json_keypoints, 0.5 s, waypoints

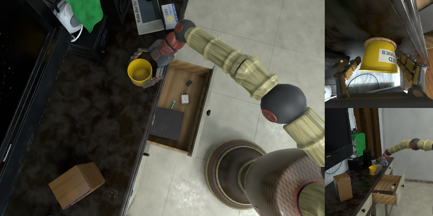R 381 -805 988, 77 -1 -64, -7 99 -11, 115. Camera 447 -476 1890, -9 -16 -98, -87 49 0
{"arm": {"points": [288.7, -802.8, 1065.5, 385.8, -871.4, 996.0, 375.7, -737.8, 980.9]}}

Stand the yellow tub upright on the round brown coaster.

{"arm": {"points": [261.7, -802.4, 1091.4, 359.3, -879.3, 1022.6, 347.9, -728.8, 1005.9]}}
